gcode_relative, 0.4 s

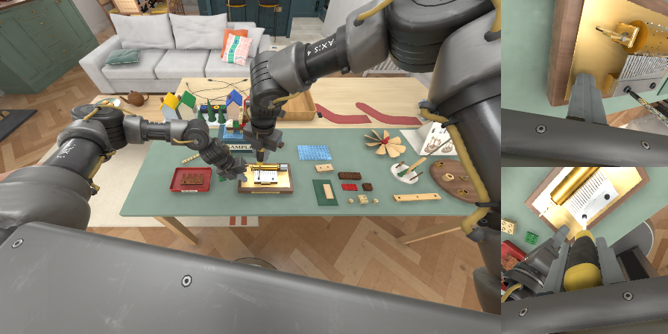R 492 42 216, 1 0 -100, -32 -95 0, 29. L 486 105 54, 8 -48 -88, 15 -86 48, 0. Base. Head 10 54. Camera 120 13 667, 57 10 -81, 17 -98 0

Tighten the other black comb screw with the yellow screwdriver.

T1 G91 G1 X-0.9 Y0.2 Z-5.3 A0.0 B-0.1 C-2.6 S0.0
T2 G91 G1 X0.0 Y0.0 Z0.0 A0.0 B0.0 C0.0 S0.5
